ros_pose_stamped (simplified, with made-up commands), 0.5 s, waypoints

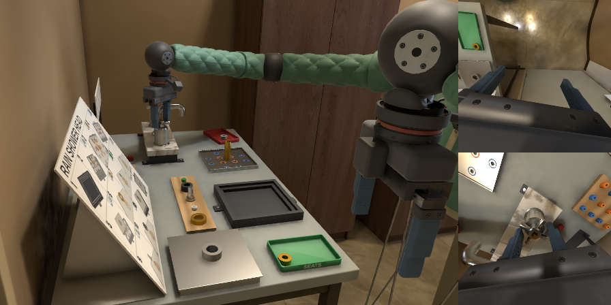R 883 -330 124, 0 0 -100, 56 83 0, 46. L 560 469 252, 0 0 -100, 0 100 0, 110. Base. Camera 784 811 493, -10 -92 -38, -99 9 5
right_pose: {position: {x: 0.8833, y: -0.3300, z: 0.1243}, orientation: {x: 0.292, y: 0.956, z: 0.001, w: 0.001}}
right_gripper: {position: 0.0459}
left_pose: {position: {x: 0.5600, y: 0.4692, z: 0.2520}, orientation: {x: 0.000, y: -1.000, z: -0.001, w: 0.001}}
left_gripper: {position: 0.1100}
base: {forward: 0.0000, left: 0.0000, turn_left: 0.000}

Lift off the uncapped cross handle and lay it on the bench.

right_pose: {position: {x: 0.8843, y: -0.3304, z: 0.1375}, orientation: {x: 0.292, y: 0.956, z: 0.000, w: 0.000}}
right_gripper: {position: 0.0003}
left_pose: {position: {x: 0.5608, y: 0.4689, z: 0.2517}, orientation: {x: 0.000, y: -1.000, z: -0.001, w: 0.001}}
